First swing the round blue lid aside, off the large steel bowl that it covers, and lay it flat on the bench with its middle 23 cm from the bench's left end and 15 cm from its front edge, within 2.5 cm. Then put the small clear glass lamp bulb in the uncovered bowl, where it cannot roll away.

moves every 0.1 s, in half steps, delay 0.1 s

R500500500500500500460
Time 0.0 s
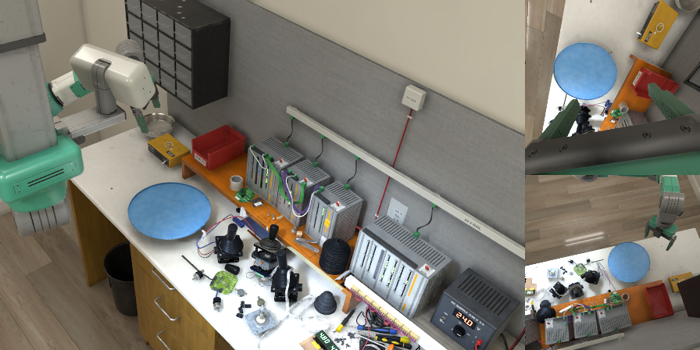C538 R432732604519597513516484597110e350713562

R498510499502508501460e491494495
R493526496507522504460e478492490
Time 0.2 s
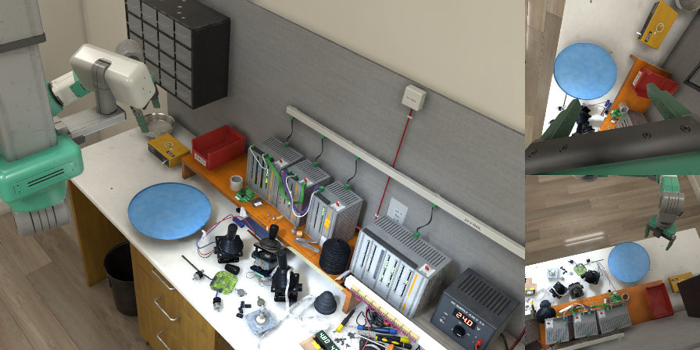C538 R432732604519597513516484597095e350713562

R487544495510538506460e470506485
R483560493513552510462
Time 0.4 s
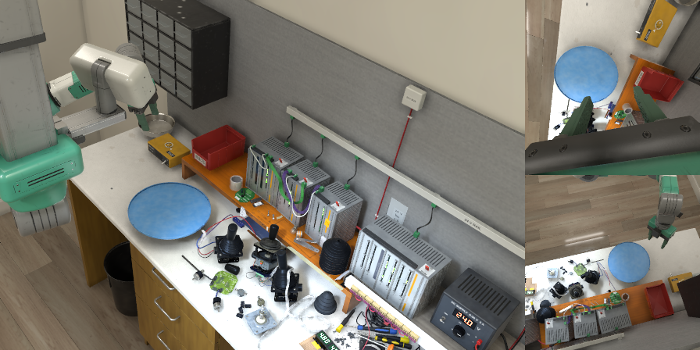C538 R431735603518597514527481595056e348712561

R482570492514558512500
R482568492516560512500
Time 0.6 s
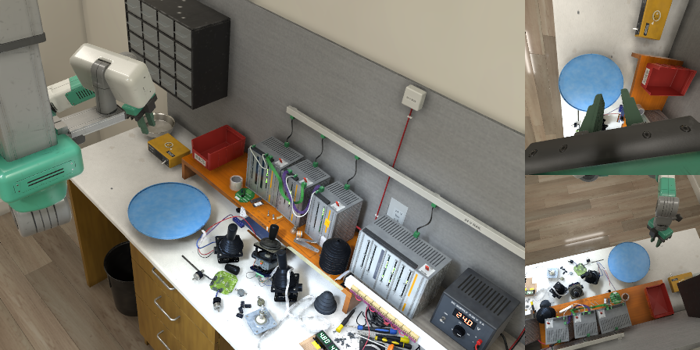C538 R429743603518597515545478586028e345714560

R479572493516560512500
R479570493515560513500
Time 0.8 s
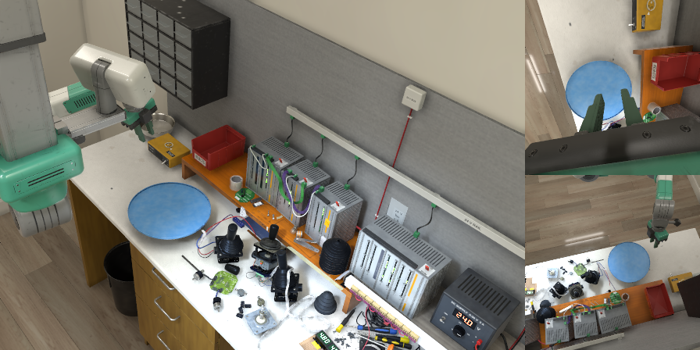C538 R427750602517597518564475573028e342718558

R482570492514560515500
R482570492516560516500
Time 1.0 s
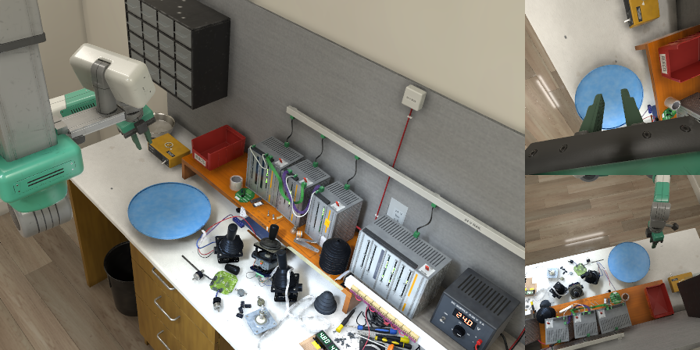C538 R425758601516597519580476555028e339722556

R482570492516560516500
R482568492514558515500
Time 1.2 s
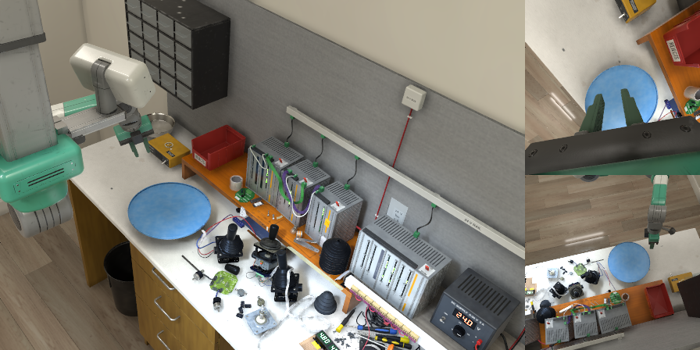C538 R423765600515596522591478535028e337725554

R482570492513560517500
R480570491513560517500e480524479
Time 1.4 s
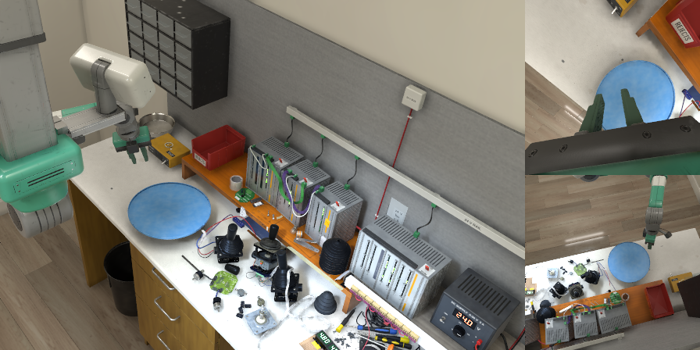C538 R421773600515596523597482513028e334727552

R482570492513560517500
R482566492513556517500
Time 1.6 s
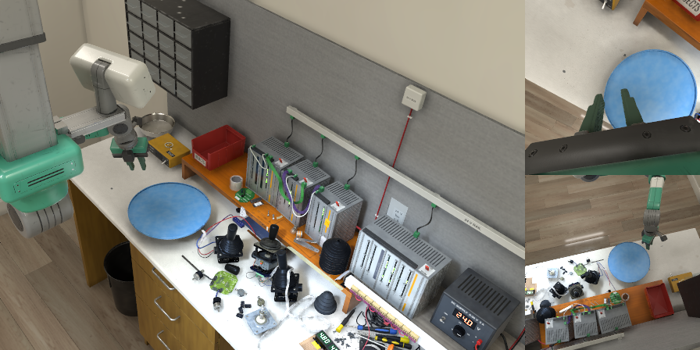C538 R419780599514596525599488490028e332729550

R484556496512548516500
R487544495509536512500
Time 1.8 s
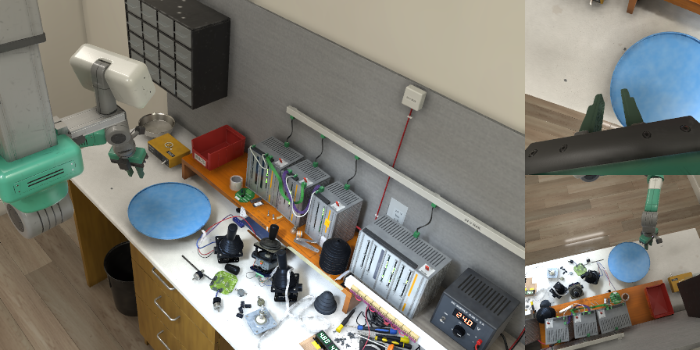C538 R417787598514595527595495471028e330731548

R493524496505522507500
R497510498
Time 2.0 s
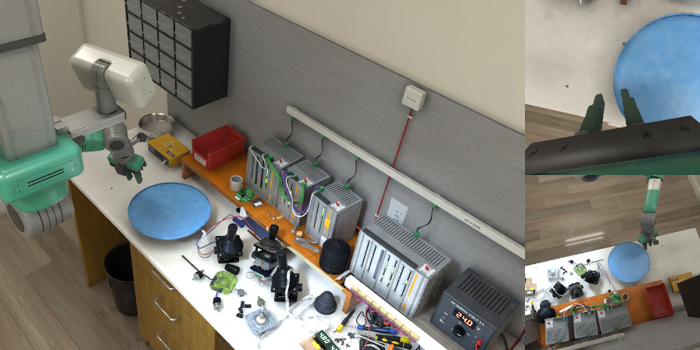C538 R416791597513595528591499460028e329731547

hold
hold
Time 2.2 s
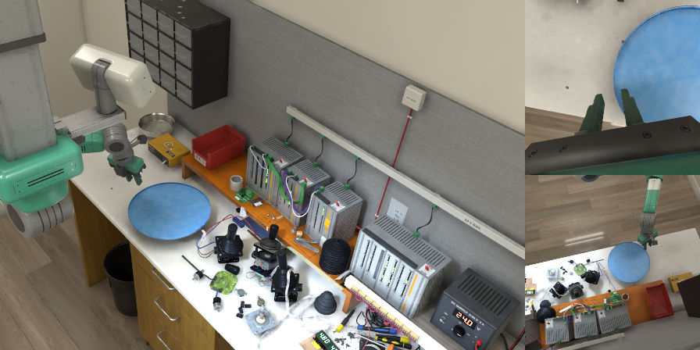C538 R416792598513595528591500458028e329731547

R500502500
R502524501
R500550500e505532496
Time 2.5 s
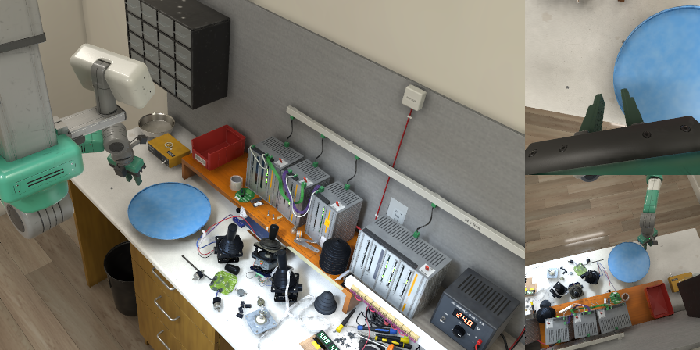C538 R416792598513595528591500458028e329731547

R501562498e506538494
R501560498e506534494
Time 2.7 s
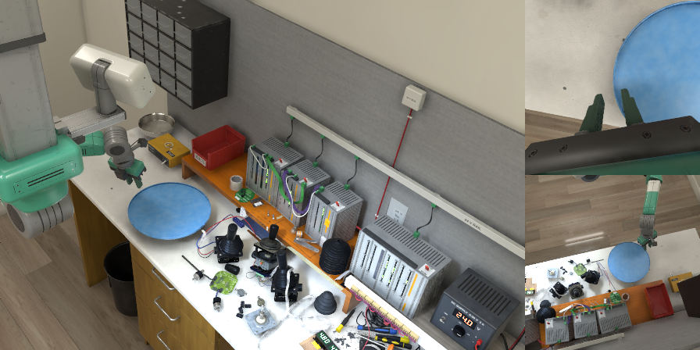C538 R416797598513595528591500458028e329734546

R500544500
R500528500
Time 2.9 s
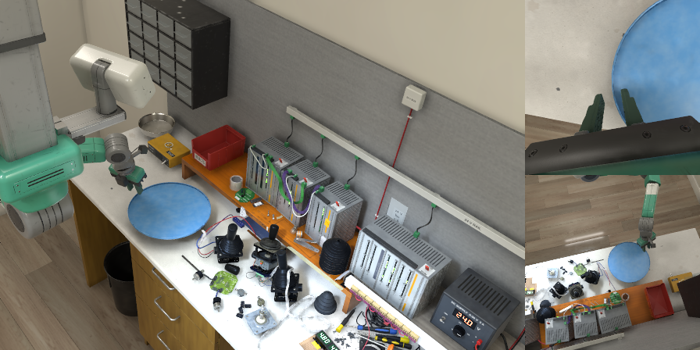C538 R416803598513595528591500458028e330738546

R498514499
hold
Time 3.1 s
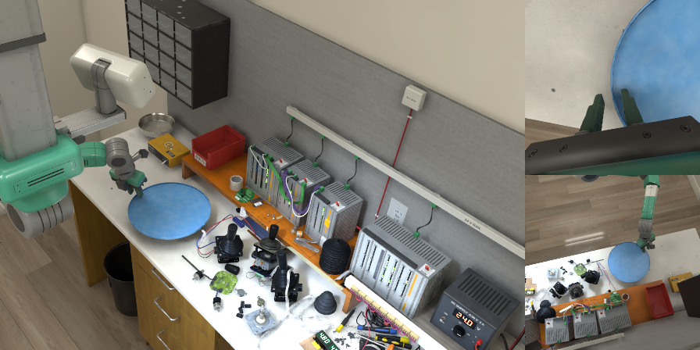C538 R416807597513595528591500458028e330740545

R500504500
hold
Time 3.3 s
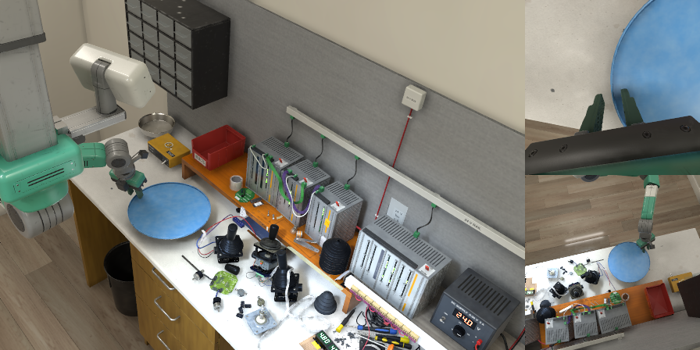C538 R416807598513595528591500458028e330740545

hold
R500504500500500500472
hold
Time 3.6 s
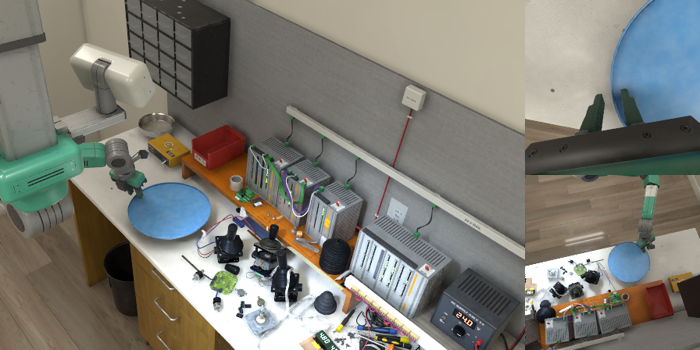C538 R416807598513595528591500458028e330740545

hold
hold
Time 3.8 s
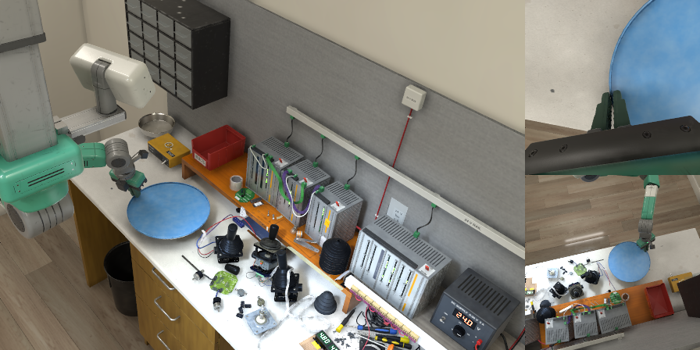C538 R416807598514595528591500458002e330740545

hold
hold
R501492498
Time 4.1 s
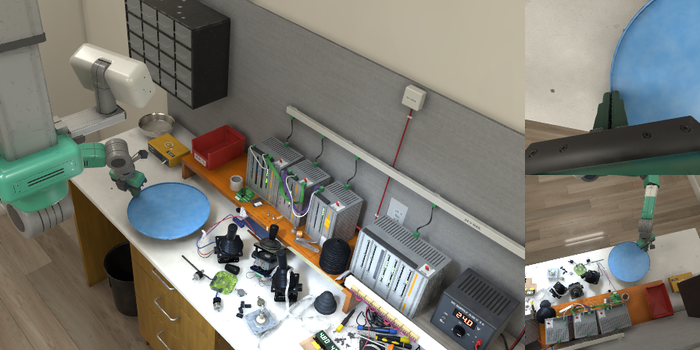C538 R416807598513595528591500458002e330740545

R501472498
R500456500
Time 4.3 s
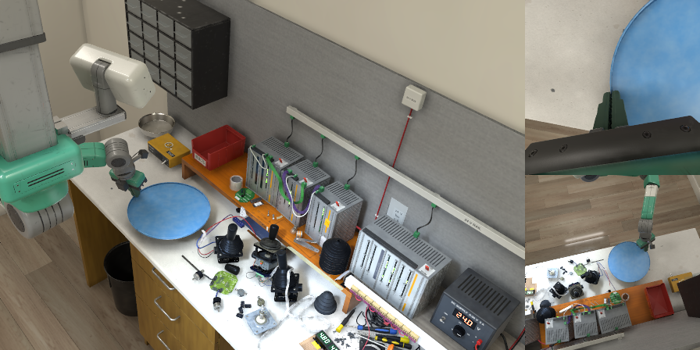C538 R416806597513595528591500458002e330739545

R499452502500500500500
R500462500e496484502
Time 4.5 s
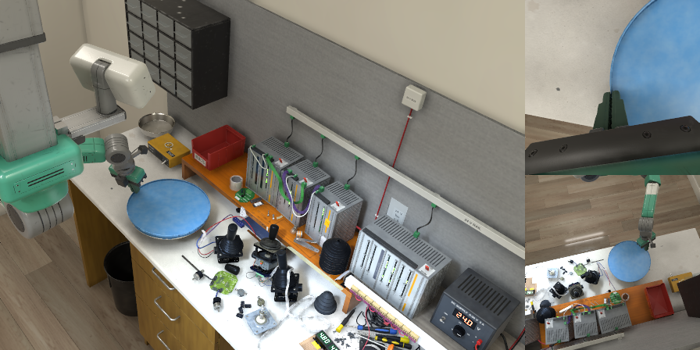C538 R416801598513595528591500458002e329737546

Re498498499
hold
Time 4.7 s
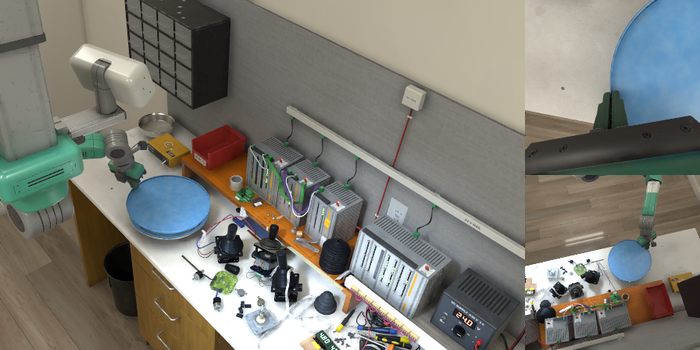C538 R416797598513595528591500458002e329734546

R500500500
hold
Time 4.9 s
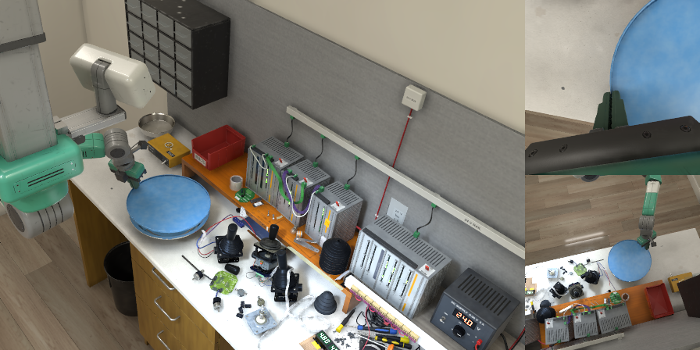C538 R416797597513595528591500458002e329735546

R496500502
R479500513498494499500
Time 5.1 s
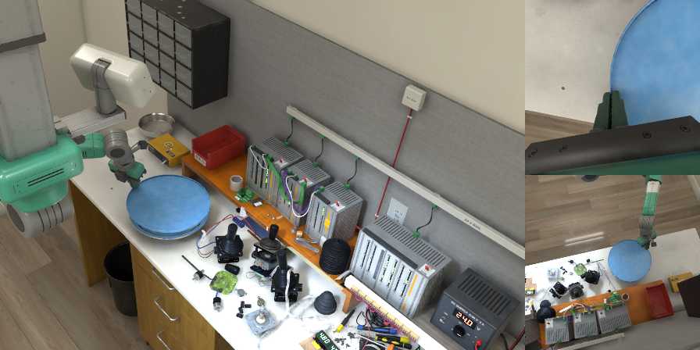C538 R416797598513595528591500458002e329735546

R456500528498486499500
R431500544498476499500
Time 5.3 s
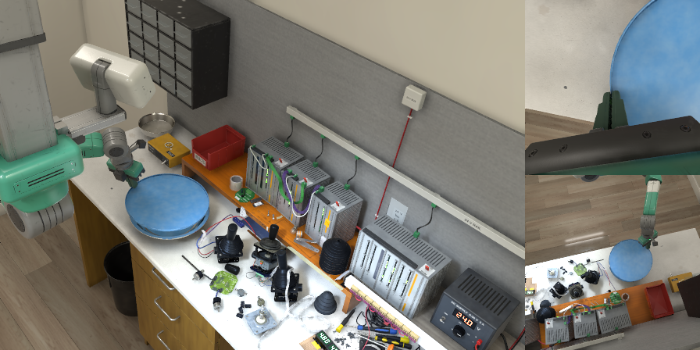C538 R413797599512595528592500461002e328735546

R415500552498472499500e476498477
R404498558500470500500e480498479
